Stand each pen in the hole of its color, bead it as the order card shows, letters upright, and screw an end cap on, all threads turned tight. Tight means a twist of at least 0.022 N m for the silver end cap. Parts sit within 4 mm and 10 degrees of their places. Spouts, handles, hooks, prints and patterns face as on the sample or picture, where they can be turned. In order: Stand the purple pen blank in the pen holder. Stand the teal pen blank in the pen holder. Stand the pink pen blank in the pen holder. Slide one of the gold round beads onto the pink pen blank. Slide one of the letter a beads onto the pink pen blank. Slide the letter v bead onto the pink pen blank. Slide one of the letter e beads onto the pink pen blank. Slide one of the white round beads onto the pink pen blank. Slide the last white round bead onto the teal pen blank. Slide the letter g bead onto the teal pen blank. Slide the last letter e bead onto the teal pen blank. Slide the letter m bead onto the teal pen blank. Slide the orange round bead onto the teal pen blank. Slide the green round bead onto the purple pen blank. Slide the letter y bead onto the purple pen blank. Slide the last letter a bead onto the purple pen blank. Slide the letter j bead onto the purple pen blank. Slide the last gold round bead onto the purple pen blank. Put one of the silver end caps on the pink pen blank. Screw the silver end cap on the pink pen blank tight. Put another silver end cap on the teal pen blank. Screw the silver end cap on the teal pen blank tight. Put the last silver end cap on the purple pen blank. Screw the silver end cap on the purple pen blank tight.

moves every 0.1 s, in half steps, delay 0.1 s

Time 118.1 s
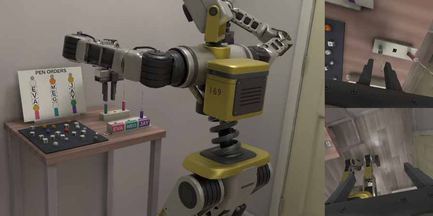C517 R560563636500600500579500561110e624540645 L450606623500600500577500564025e433544553

hold
hold
L491512511
L483524520
L483530520
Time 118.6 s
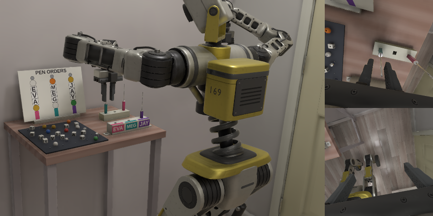C517 R560562636500600500579500561110e624540645 L448608625500600500577500564025e433545554

L488526514501500502500
L494516506e504500507
hold
L500498500
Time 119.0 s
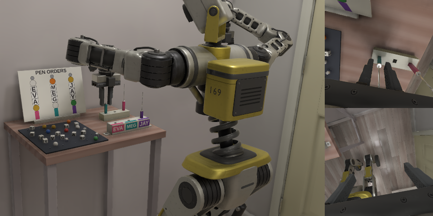C517 R560563636500600500579500561110e624540645 L446612627499600500577501564025e434547557

L502500499500500500475
hold
L500500500
hold
L500496500
L500474500
